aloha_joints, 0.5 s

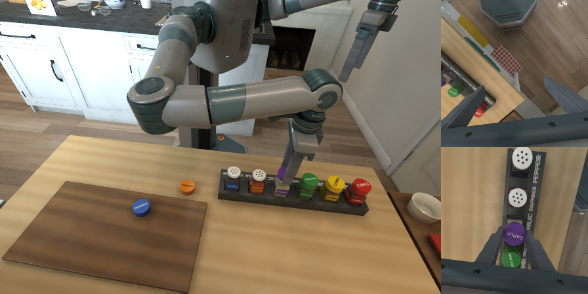R joints 80 55 -74 103 -94 99 -165, 596 -349 120, 0 0 -100, -54 84 0, 46. L joints 112 12 -89 86 -69 97 -105, 586 -17 318, 0 0 -100, 0 100 0, 128. Torso joints 613. Base. Camera 703 -799 593, -45 58 -68, 75 65 5
[1.952, 0.213, -1.554, 1.495, -1.206, 1.692, -1.834, 1.00, 1.401, 0.953, -1.291, 1.798, -1.638, 1.725, -2.883, 0.36, 0.613, 0.000, 0.000, 0.000]

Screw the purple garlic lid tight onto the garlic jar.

[1.952, 0.212, -1.555, 1.494, -1.207, 1.692, -1.834, 1.00, 1.377, 0.952, -1.299, 1.795, -1.656, 1.702, -2.869, 0.28, 0.613, 0.000, 0.000, 0.000]
